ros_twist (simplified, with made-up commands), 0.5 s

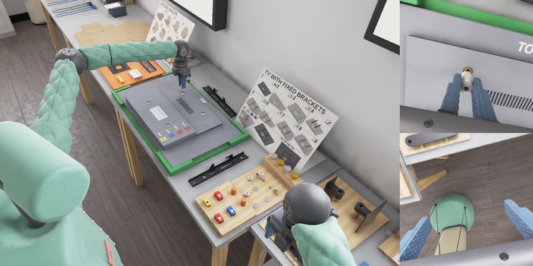R 519 -293 290, 0 0 -100, 0 -100 0, 110. L 805 712 83, 0 0 -100, 0 -100 0, 17. Camera 161 -462 1019, 39 61 -69, 84 -54 0

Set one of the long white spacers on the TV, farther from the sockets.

right_twist: {linear: {x: 0.000, y: 0.000, z: 0.000}, angular: {x: 0.00, y: 0.00, z: 0.00}}
right_gripper: {position: 0.110}
left_twist: {linear: {x: 0.002, y: -0.005, z: 0.000}, angular: {x: 0.00, y: 0.00, z: 0.00}}
left_gripper: {position: 0.010}
